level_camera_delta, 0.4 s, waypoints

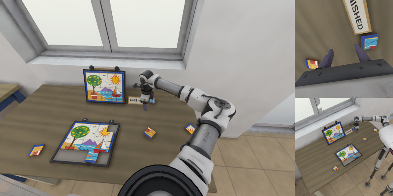R -4 574 505, 0 100 0, 27 0 96, 66. Base. Camera 631, 0 71 70, 100 0 0

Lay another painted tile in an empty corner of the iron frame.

R538520585500507500500
